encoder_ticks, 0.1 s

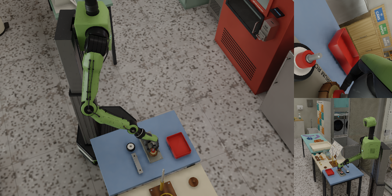R joints -19 32 78 -18 -2, 362 -462 54, 12 -51 -85, 97 24 0, 13, tips 15 27 123, 16 66 124, 7 43 73, -10 40 65. Torso joints 903. Base. Camera 302 -1341 1882, 1 57 -82, 100 -2 0
1835,2417,2937,1840,2021,13,15,27,123,16,66,124,7,43,73,-10,40,65,903,0,0,2048

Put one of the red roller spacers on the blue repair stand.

1834,2418,2938,1841,2023,8,16,32,122,16,60,123,7,43,71,-10,40,63,903,0,0,2048
